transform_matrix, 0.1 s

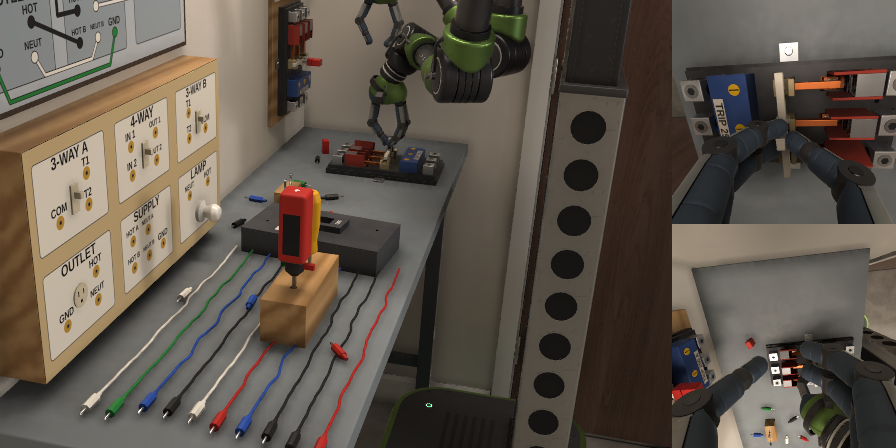R 379 -356 1133, 0 0 -100, -100 1 0, 30, tips 0 -24 146, 12 23 147, -12 23 147. L 309 -198 929, -9 1 -100, 99 -14 -9, 0, tips 0 9 145, 12 -5 147, -12 -9 147. Base. Camera -35 1703 1492, 22 -90 -38, -97 -25 4
right matrix: -0.007 -1.000 -0.001 0.379 -1.000 0.007 -0.004 -0.356 0.004 0.001 -1.000 1.133; gripper: 0.030; thumb: 0.000 -0.024 0.146; index: 0.012 0.023 0.147; middle: -0.012 0.023 0.147
left matrix: 0.142 0.986 -0.088 0.309 0.990 -0.142 0.008 -0.198 -0.005 -0.088 -0.996 0.929; gripper: 0.000; thumb: 0.000 0.009 0.145; index: 0.012 -0.005 0.147; middle: -0.012 -0.009 0.147
base: 0.000 0.000 0.000

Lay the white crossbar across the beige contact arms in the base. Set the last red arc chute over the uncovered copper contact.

right matrix: -0.007 -1.000 -0.001 0.379 -1.000 0.007 -0.003 -0.356 0.003 0.001 -1.000 1.133; thumb: 0.000 -0.024 0.145
left matrix: 0.164 0.983 -0.082 0.309 0.986 -0.162 0.032 -0.198 0.018 -0.086 -0.996 0.929; thumb: 0.000 0.003 0.143; index: 0.012 -0.004 0.147; middle: -0.012 -0.001 0.144
